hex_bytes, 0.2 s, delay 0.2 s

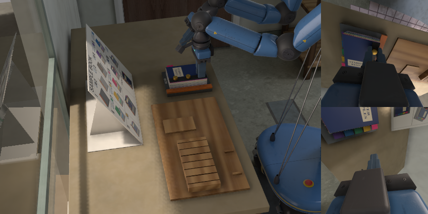R 46 1000 1604, -63 76 -15, -76 -64 -11, 0. L 108 1034 1434, 0 100 0, 20 0 -98, 16. Base. Camera 1109, -3 64 77, 100 5 0

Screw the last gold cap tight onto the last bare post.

800800800800800800FFF80D8088017FC7F180EB56800800800
